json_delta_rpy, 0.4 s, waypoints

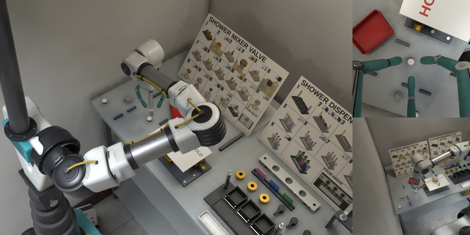R 486 -7 94, 4 0 -100, -98 19 -4, 41, tips 0 -27 200, 23 13 199, -23 14 199. Camera -202 -833 1417, 43 44 -79, 75 -66 4

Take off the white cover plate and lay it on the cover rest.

{"arm": {"position": {"x": 1.5, "y": -61.8, "z": 104.9}, "rotation": {"roll": 0.3, "pitch": 0.0, "yaw": -16.5}, "grip": 0.49, "thumb": {"thumb_x": 0.0, "thumb_y": -24.5, "thumb_z": 0.1}, "index": {"index_x": 21.6, "index_y": 12.6, "index_z": 0.1}, "middle": {"middle_x": -21.1, "middle_y": 12.3, "middle_z": 0.1}}}
